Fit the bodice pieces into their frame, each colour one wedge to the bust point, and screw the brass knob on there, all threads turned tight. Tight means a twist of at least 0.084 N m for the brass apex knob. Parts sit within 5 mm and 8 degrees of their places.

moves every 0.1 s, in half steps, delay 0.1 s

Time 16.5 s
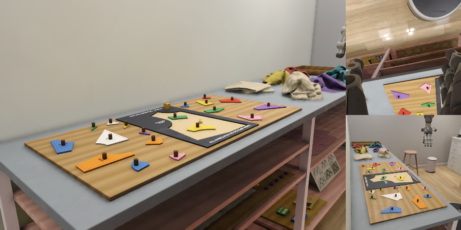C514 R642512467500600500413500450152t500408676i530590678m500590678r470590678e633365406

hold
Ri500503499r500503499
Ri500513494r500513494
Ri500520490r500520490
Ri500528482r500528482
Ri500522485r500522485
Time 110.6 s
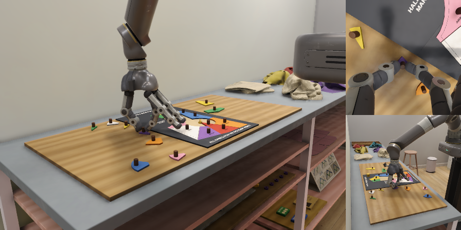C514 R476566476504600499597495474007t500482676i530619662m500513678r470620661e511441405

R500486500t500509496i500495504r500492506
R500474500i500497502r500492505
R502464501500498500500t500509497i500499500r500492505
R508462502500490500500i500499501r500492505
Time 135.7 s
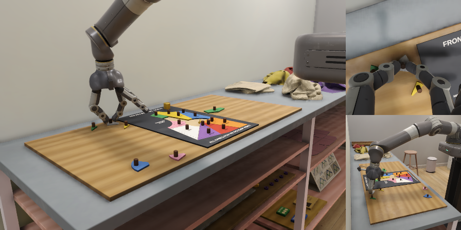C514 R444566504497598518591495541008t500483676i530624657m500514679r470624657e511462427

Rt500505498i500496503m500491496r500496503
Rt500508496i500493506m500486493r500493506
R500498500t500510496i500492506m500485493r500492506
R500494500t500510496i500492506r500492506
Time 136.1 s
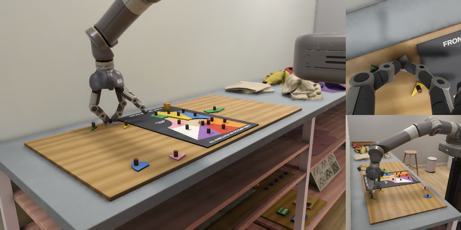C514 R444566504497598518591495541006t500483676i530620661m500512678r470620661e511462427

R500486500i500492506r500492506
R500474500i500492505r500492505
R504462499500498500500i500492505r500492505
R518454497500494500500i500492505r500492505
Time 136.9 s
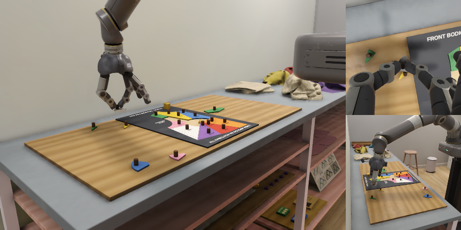C514 R453553502494598518584495554006t500483676i530601673m500512678r470602673e513445422

R603482484499458498500
R616488481500454500500
R623494479500450500500
R626500480499448498500
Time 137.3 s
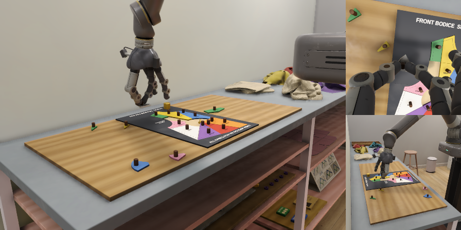C514 R477549498488598515561495579006t500483676i530595676m500512678r470595676e524422422

R626508480499446498500
R623514479499448498500
R616518481499452498500
R600524485498456499500
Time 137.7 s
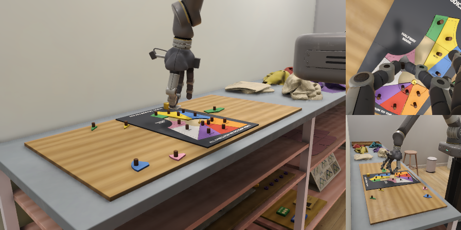C514 R507552493483598509520494598006t500483676i530594676m500512678r470595676e548404437

R572530490498468499500
R543536494499482498500
R518538497
R504534499498498499500
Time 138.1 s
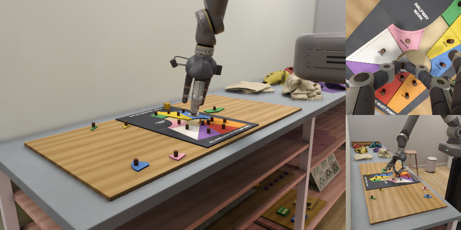C514 R518558491483598506503494600006t500483676i530594676m500512678r470595676e555404445

R502526501
R502520501
R498510499
hold
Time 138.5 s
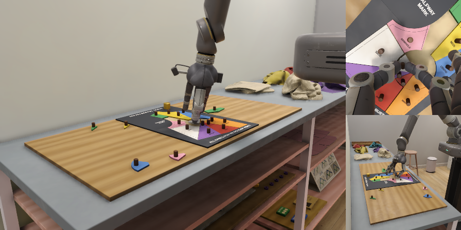C514 R518564491483598505503495600006t500483676i530594676m500512678r470595676e555408449

hold
R502502501
R502504501500498500500
R500504500
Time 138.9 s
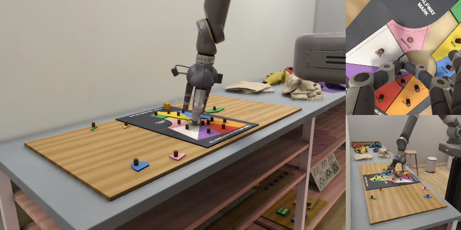C514 R518564491483598505503495600006t500483676i530594676m500512678r470595676e555408450

R500504500
R500506500
R500506500
R501504498
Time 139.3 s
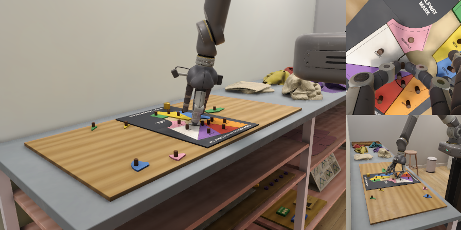C514 R518565491483598505502495600006t500483676i530594676m500512678r470595676e555409451

R501504496t500508497m500489496
Rt500503499m500496499
R500502500t500499500m500501500
R500500500t500498500m500502500
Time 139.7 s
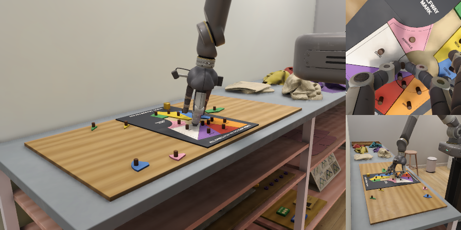C514 R518566491483598505502495600007t500483676i530594676m500513678r470595676e555409451

R500498500t500496500m500503499
R500496500t500495500m500504500
R500496500t500494500i500514492m500507500r500514493
Rt500496500i500520489r500520489
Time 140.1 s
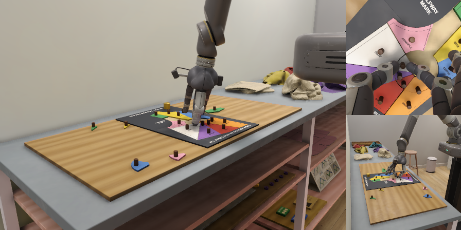C514 R518565491483598505502495600014t500479676i530594676m500517678r470595676e555409451

R500498500i500522487m500504500r500522486
Ri500514490r500516489
Ri500512491r500511491
R500498500r500507494
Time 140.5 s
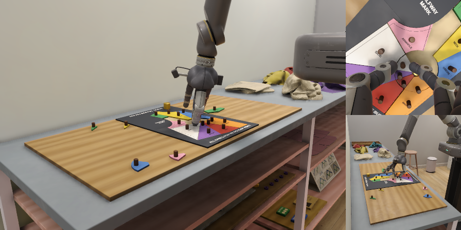C514 R518565491483598505502495600022t500476676i530618662m500522678r470622660e555409451

R500482500i500506495
R499464498r500505496
R494458486501494498500r500505496
R484460470499484498500
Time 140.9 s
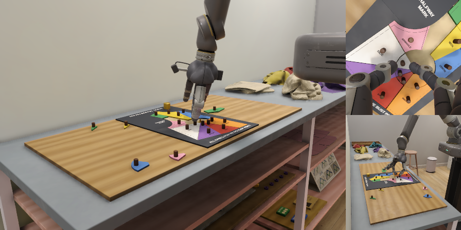C514 R518559490483598505500495600022t500476676i530621661m500522678r470622660e556404446

R467466441499470496500i500503497r500503497
R456472416500458494500i500503497
R446478399502452492500
R441482393502448492500i500503497
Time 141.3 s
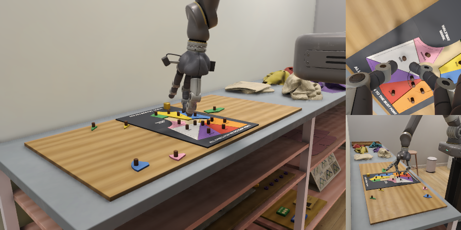C514 R510553476485599501475495597022t500476676i530619662m500522678r470624657e554400438

R442488392502446492500i500503497
R442494392502446494500i500506494
R440500391502448494500i500507494
R441504393504448495500
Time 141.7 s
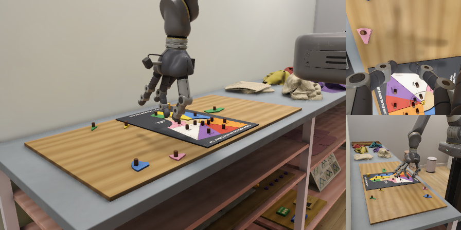C514 R497550451490600498438495578022t500476676i530618663m500522678r470625657e548398424

R442510392506446495500i500503497
R442514390506448495500i500503497
R445518395506450495500
R450522406505454497500i500505496
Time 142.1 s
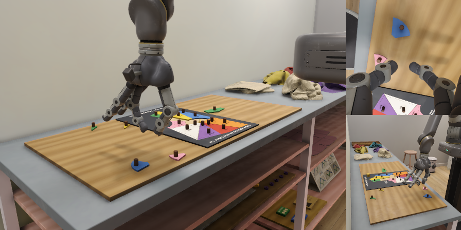C514 R484553427495600500412496547022t500476676i530621661m500522678r470625657e540400411

R466528432502466499500
R478530460502480501500
R490518483i500501499
hold
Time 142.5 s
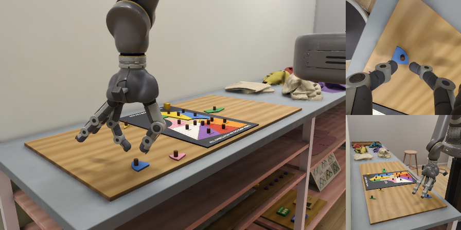C514 R477559414496600502403496526022t500476676i530625657m500522678r470625657e532406403

R502500501
hold
hold
R500510500
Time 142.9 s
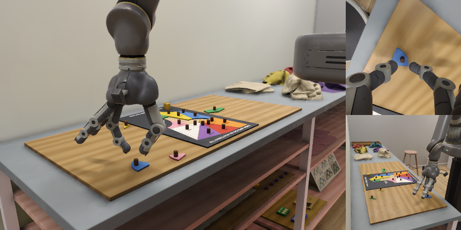C514 R477559414496600501404496526022t500476676i530625657m500522678r470625657e532407403

R500522500
R499528502
R502526501t500504500m500495500
R502518501t500505500
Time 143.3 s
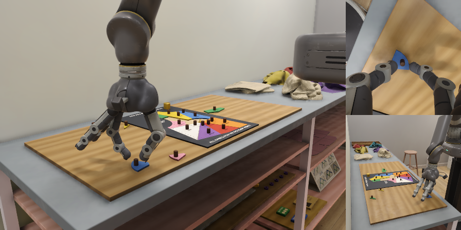C514 R477565414496600501404496526021t500477676i530625657m500521678r470625657e529410403

R500510500m500494500
R500504500t500505500m500494500
Rt500505500m500494500
Rt500505500m500494500
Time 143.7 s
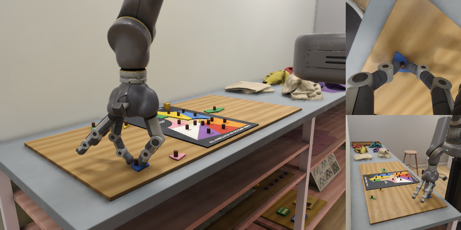C514 R477566414496600501404496526010t500482676i530625657m500515678r470625657e528411404

Rt500501500m500498499
Rt500503498i500497502m500493496r500498502
Rt500507497i500494506m500487494r500493506
Rt500509496i500493506m500485493
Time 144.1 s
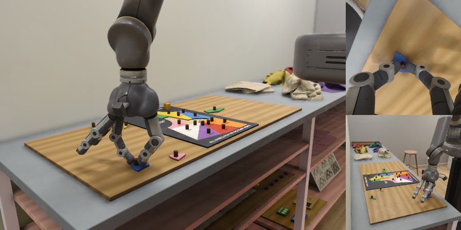C514 R477566414496600501404496526007t500483676i530623658m500513678r470624658e528411404

R500494500i500492506m500486494r500492506
R500486500t500509496i500492506r500492506
R500474500i500492506r500492506
R501464502i500492505r500492505
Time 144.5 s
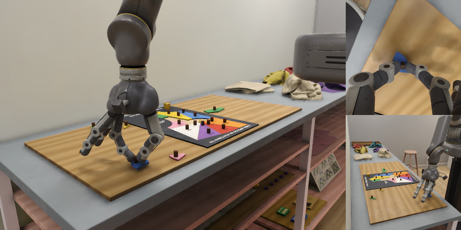C514 R477564414496600501404496526006t500483675i530614665m500512678r470614665e529410403

R507456512500508500500i500492505r500492505
R516456530500518500500i500492505r500492505
R527460558500534500500i500492505r500492505
R541468583498548499500i500492505r500492505
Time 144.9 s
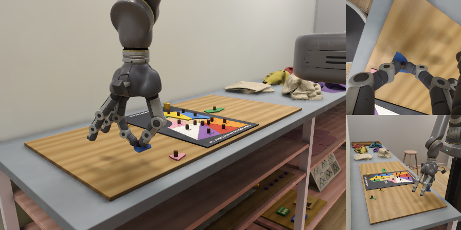C514 R479555418495600502407495536006t500483675i530605671m500512678r470605671e534404404

R547474595498556499500
R550478602501560498500e520486518
R550482602501562498500e516490517
R550488602500562500500
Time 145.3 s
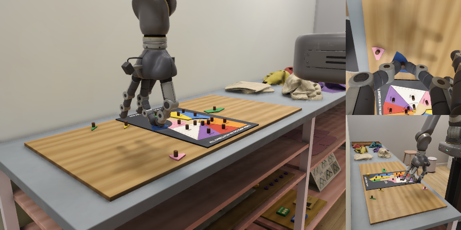C514 R490549440497600503431496572006t500484675i530598675m500512678r470599675e541399409

R551492604500560500500
R552494602501560498500
R550498602502562499500
R550504602502562501500
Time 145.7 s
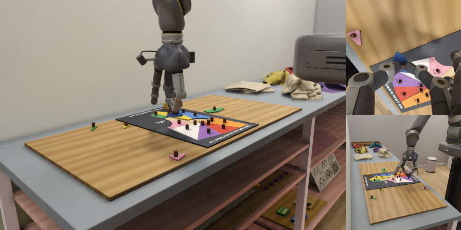C514 R503547466499600504479496598006t500484675i530598676m500512678r470598675e543400418

R551508604500560500500
R551510604500560500500
R550514602502560501500
R550518600502560499500
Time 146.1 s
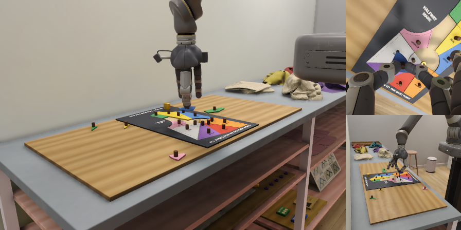C514 R513549486501600504520496598006t500484675i530598676m500512678r470598675e542403426

R549522597502558499500
R543524589502552501500
R532528563502538501500
R520534537502522501500
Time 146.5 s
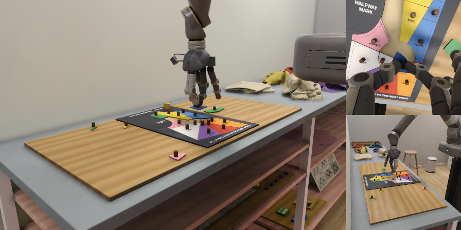C514 R523554506503600503559496581006t500484675i530598676m500512678r470598675e538413437

R506534516502510501500
R501532504500502500500
R501528498
R501522498
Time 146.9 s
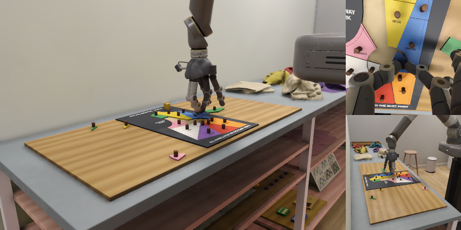C514 R525563510503600503564496576006t500484675i530598676m500512678r470598675e536420443

R500510500
R500502500
hold
hold
R500502500500498500500
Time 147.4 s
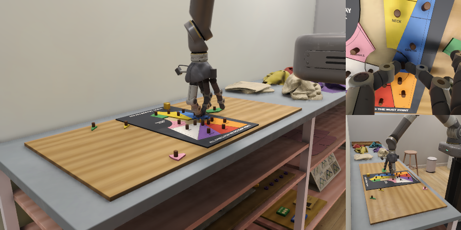C514 R525564510503600503564496577006t500484675i530598676m500512678r470598675e536421443

R498504499500496500500
R500506500
R501508498
R500508500
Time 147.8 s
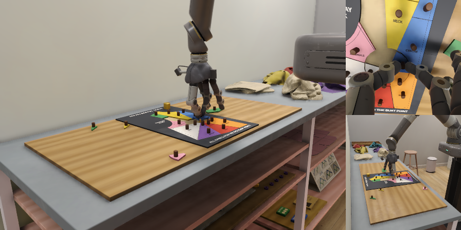C514 R525565510503600503563496578006t500484675i530598676m500512678r470598675e536421444

Rt500507497i500501499m500490496
R502502501t500502499i500500499m500496499
Rt500499500i500501500m500501500
Rt500498500i500500501m500502500
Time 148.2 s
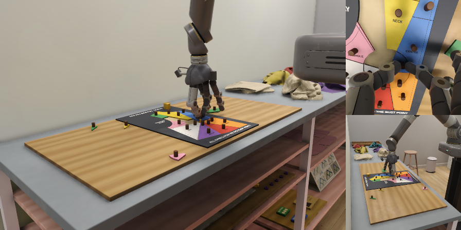C514 R525566510503600503563496578006t500483675i530598675m500513678r470598675e536422444

Rt500497500i500500501m500503500
R500496500t500496500m500504500
R500494500t500494500i500509494m500506500r500513492
Rt500496500i500518488r500519488
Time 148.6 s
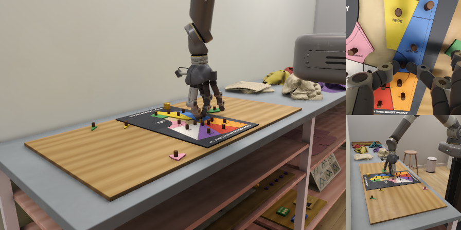C514 R525566510503600503563496578012t500480675i530599676m500516678r470598675e536422444

Rm500504500r500520487
Ri500513491r500514490
Ri500511491r500509492
R500496500i500509493
